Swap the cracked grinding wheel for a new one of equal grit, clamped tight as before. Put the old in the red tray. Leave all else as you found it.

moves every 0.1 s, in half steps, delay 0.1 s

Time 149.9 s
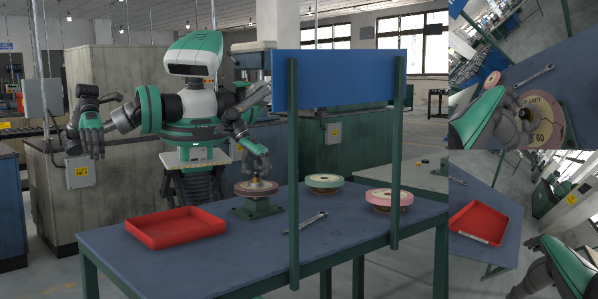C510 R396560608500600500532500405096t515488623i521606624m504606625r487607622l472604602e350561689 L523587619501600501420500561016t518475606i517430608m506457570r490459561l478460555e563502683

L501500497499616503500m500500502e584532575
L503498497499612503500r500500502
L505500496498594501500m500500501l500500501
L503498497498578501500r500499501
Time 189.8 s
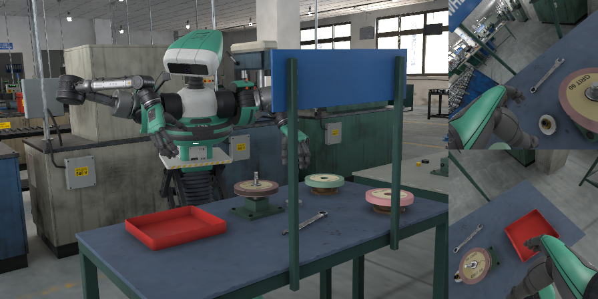C510 R462552612564571529477554419096t515488623i521606624m504606625r487607622l472604602e361511659 L558581635501600500443500583079t515500625i524406626m506407626r490459566l479461559e594522725

hold
Lt505497500i500497499m500499500
Lt530481500i501484495m500490500r500501507l500500501
Lt552454488i502469488m500469496r499493532l500501513
Lt550431469i502462479m499458489r495453553l493479540
Lt519422455i502468477m498459482r493408533l483438538
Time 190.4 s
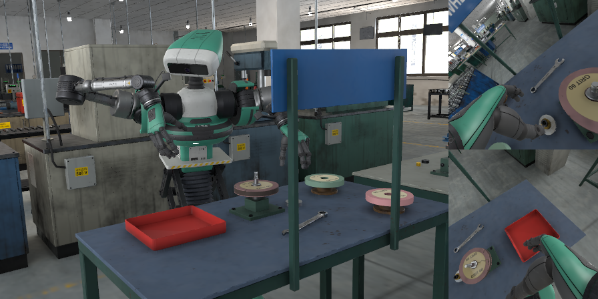C510 R462552612564571529477554419096t515488623i521606624m504606625r487607622l472604602e361511660 L558581635501600500443500583075t546482624i525390621m506394626r490461577l479462563e594522725

Lt488438460m498471481r494410501l481422512
Lt479465477i501492492m499485488l486444490
Lt489489494i500497497m500493493l496477487
Lt494497500r500491492l500492493
